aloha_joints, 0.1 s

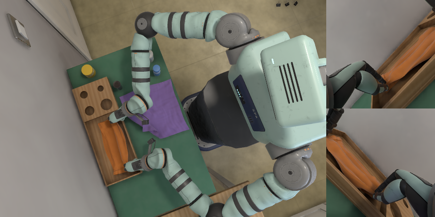R joints 63 48 -81 100 31 -73 113, 561 -145 43, 27 0 -96, 96 -1 27, 0, tips 13 31 105, 14 41 105, 5 38 53. L joints 60 32 -75 91 25 -80 112, 575 59 39, 35 0 -94, -94 1 -35, 0, tips 12 -30 105, 14 -43 105, 5 -38 52. Torso joints 280. Base. Camera 386 -3 1165, -4 -10 -99, -93 36 0
[1.047, 0.558, -1.301, 1.581, 0.440, -1.389, 1.954, 0.00, 0.012, -0.030, 0.105, 0.014, -0.043, 0.105, 0.005, -0.038, 0.052, 1.100, 0.834, -1.408, 1.751, 0.549, -1.281, 1.980, 0.00, 0.013, 0.031, 0.105, 0.014, 0.041, 0.105, 0.005, 0.038, 0.053, 0.280, 0.000, 0.000, 0.000]

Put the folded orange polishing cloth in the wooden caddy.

[1.057, 0.548, -1.302, 1.538, 0.476, -1.349, 1.922, 0.00, 0.013, -0.045, 0.100, 0.016, -0.031, 0.100, 0.005, -0.038, 0.053, 1.125, 0.821, -1.418, 1.700, 0.634, -1.239, 1.919, 0.00, 0.014, 0.044, 0.100, 0.017, 0.029, 0.100, 0.005, 0.037, 0.053, 0.280, 0.000, 0.000, 0.000]
